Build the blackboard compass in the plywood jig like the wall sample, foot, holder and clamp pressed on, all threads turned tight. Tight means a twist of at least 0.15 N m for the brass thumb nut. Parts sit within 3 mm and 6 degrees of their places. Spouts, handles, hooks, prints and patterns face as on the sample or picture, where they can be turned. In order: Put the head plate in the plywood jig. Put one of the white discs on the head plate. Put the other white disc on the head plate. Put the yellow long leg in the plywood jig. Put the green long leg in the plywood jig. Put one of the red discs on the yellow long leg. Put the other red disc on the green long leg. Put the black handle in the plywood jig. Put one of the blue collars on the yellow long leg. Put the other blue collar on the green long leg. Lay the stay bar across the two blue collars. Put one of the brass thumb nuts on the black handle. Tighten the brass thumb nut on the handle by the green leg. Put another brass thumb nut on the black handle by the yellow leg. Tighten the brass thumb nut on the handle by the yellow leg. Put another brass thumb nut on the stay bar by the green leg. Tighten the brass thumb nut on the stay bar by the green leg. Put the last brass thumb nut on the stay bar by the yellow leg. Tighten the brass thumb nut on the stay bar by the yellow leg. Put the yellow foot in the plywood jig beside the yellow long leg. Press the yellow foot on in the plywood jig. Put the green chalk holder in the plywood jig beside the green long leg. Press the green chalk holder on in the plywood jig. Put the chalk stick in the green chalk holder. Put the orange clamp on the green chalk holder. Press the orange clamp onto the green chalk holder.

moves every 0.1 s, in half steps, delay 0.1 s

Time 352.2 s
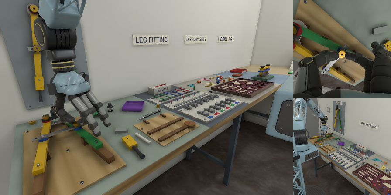C519 R437560364503600499593497462016t500479657i530595676m500518660r470596676e509419312

hold
hold
R500502500500496500500t500505498m500490496r500499500
R500502500500494500500t500501499m500497499r500499500
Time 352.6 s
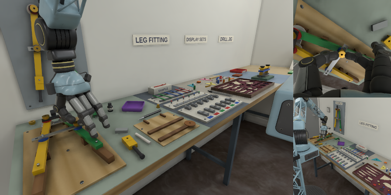C519 R437560364503600499592497461016t500479657i530595676m500518660r470596676e509419312

R500502500500490500500t500499500m500501500r500501500
R500500500500480500500r500501500
R500496500500448500500t500499500m500501500
R501492501500416500500t500498500
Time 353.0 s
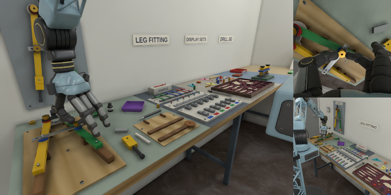C519 R437560364503600499598497479019t500478657i530595676m500520660r470597676e509417314

R500490503500396500500t500496500m500503500
R500490503500394500500t500496500m500504500
R500494500500394500500i500512493r500511494
R500496500500394500500i500517491r500519488
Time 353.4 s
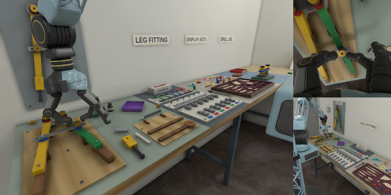C519 R437558364503600502591497542025t500475657i530596676m500522660r470597676e512414320

R501498501500394500500i500520488r500520487
R501500501500394500500t500500501i500515489r500515489
R500500500500394500500i500511491r500510492
R500500500500394500500i500509492r500506495
